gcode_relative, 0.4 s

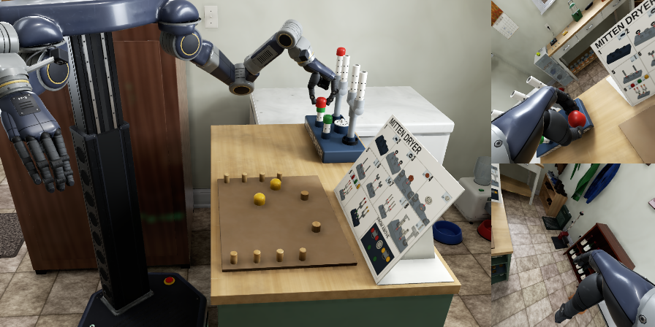R 464 -361 370, 0 0 -100, 100 0 0, 96, tips 15 -12 123, 21 106 124, 4 106 125, -13 107 122, -28 104 102. L 400 518 259, 0 0 -100, -63 -77 0, 27, tips 15 -24 124, 24 -66 126, 6 -66 125, -11 -43 56, -22 -42 51. Base. Camera 1194 -587 756, -63 61 -48, 69 72 1

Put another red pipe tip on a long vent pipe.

T1 G91 G1 X0.1 Y0.3 Z0.1
T2 G91 G1 X-31.5 Y80.4 Z39.3 A0.0 B-0.1 C13.1 S11.9
T2 M100 (thumb) 1.0 -0.6 -0.9
